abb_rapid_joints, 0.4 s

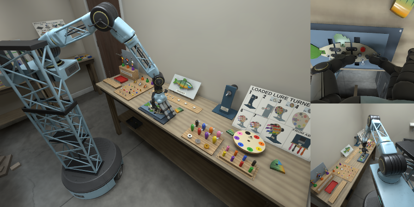R joints 92 65 10 86 -18 30 52, 116 -729 39, 0 0 -100, -57 -82 0, 36, tips 0 -31 158, 30 124 157, 0 28 160, -30 125 157. Torso joints 745. Base. Camera -779 -884 773, 79 16 -59, 17 -98 -4
MoveAbsJ [92.1,65.3,9.6,86.3,-17.8,30.0,52.0], vmax, fine, tool0;
g_MoveTo 35.8;
Set_thumb [0.0,-30.8,157.6];
Set_index [30.3,124.5,157.0];
Set_middle [0.0,28.3,160.4];
Set_ring [-30.3,124.7,156.8];
Set_torso [745.1];
Set_base [0.0,0.0,0.0];

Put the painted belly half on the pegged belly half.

MoveAbsJ [92.2,63.7,9.7,87.2,-17.4,30.7,51.8], vmax, fine, tool0;
g_MoveTo 36.1;
Set_thumb [0.0,-30.5,158.5];
Set_index [30.3,124.3,157.8];
Set_middle [0.0,27.9,160.2];
Set_ring [-30.3,124.8,156.7];
Set_base [-0.2,0.0,0.0];
